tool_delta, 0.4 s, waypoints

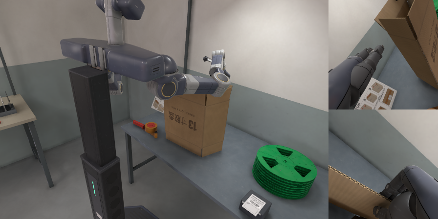R 374 485 1276, -8 99 -7, 69 10 71, 0, tips 16 31 124, 21 43 123, 5 45 124, -12 47 121, -28 49 109. L -154 497 1478, 23 97 -1, -97 23 0, 30, tips 56 -104 74, 27 -143 97, 5 -154 102, -18 -145 97, -39 -121 88. Base. Camera 996, 1 46 89, 100 -2 0

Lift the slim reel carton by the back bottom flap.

R501533508506499501500t500498500i500502501m501502500r500502500l500502500 L500500500500500500499t500500500i500500500m500501500r500501501l500498497 B500500500
